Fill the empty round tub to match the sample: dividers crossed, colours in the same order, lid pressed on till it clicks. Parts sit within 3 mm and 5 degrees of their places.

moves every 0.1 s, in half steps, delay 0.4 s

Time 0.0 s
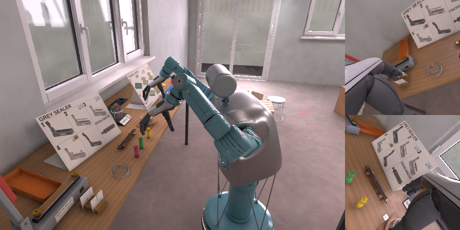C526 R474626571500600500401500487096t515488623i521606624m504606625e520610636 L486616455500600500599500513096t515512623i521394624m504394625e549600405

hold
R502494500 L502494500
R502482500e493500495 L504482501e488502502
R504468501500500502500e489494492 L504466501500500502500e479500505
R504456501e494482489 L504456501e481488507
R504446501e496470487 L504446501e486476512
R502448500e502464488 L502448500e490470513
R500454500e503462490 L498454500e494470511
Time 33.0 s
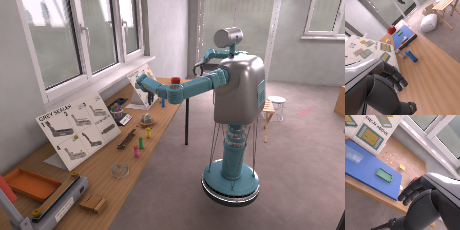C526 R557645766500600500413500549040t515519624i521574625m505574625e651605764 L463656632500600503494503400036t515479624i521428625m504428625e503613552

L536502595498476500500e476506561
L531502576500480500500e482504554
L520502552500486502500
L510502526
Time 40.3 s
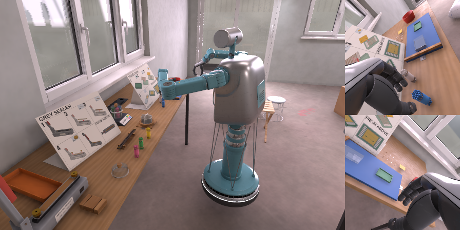C526 R557645766500600500413500549040t515519624i521574625m505574625e651605764 L481660671500600500525500403033t515477625i521429625m504429625e495617576

L500520500t500496500i500504500m500505500
Lt500496500i500504500m500505500
Lt500501500i500505500m500501500
Lt500497499i500501500m500501499
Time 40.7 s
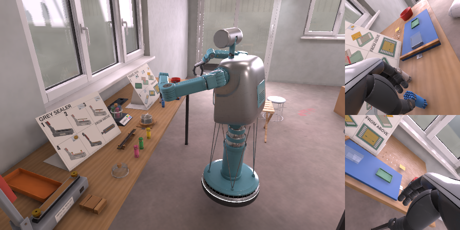C526 R557645766500600500413500549040t515519624i521574625m505574625e651605764 L481667673500600500525500403023t515471624i521433625m504434625e495620577

Lt501492498i500503499m500502499
Lt501490497
Lt501493498
Lt500493499i500504499m500504499
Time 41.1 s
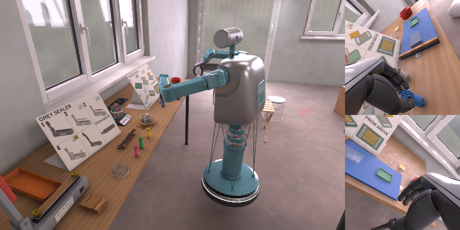C526 R557645766500600500413500549040t515519624i521574625m505574625e651605764 L481668673500600500525500403020t515472625i521437626m504436626e495621577

L500496500t500494499
L500478500
L500454500
L500430500
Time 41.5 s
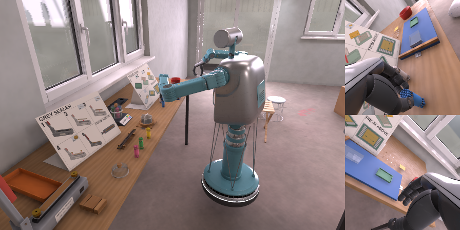C526 R557645766500600500413500549040t515519624i521574625m505574625e651605764 L481668673500600500525500403018t515469624i521436625m504436626e495621577

L500412498
L495406481500502500500
L488414458500504500500e501458470
L478444430500508500500e510468445
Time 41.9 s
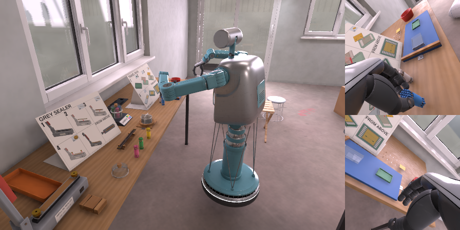C526 R557645766500600500413500549040t515519624i521574625m505574625e651605764 L481660673500600500525500403018t515470624i522436625m503436626e494617578

L474476409498510500500t500491497i499505498
L471494398498510500500t500490497i499506498m501504498
L469502398500510498500
L469502398500510498500m501505498
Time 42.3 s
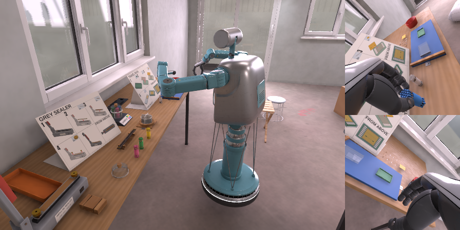C526 R557645766500600500413500549040t515519624i521574625m505574625e651605764 L479643664500600500522500402018t515470624i522436625m503436626e495610571

L469502398500510500500t500492498i500505499m500504499
L469502398498512500500t500494498i500503499
L469502398498512500500
L469502398498510500500t500493498i499504499
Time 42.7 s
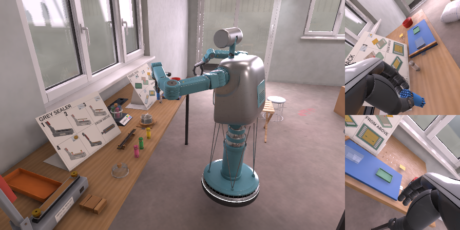C526 R557645766500600500413500549040t515519624i521574625m505574625e651605764 L472642643500600500515500401018t515469624i521437625m504436625e501609554

L469502400500510500500t500492498
L470502404500510500500
L473502411498510500500i500505499
L480502430498508500500
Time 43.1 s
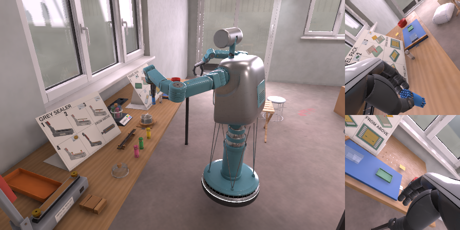C526 R557645766500600500413500549040t515519624i521574625m505574625e651605764 L465642621500600500507500400018t515470624i521437625m504436626e509607543

L487502453
L491500476500502500500t501493499i499503499
L497500491
L500500500498500500500
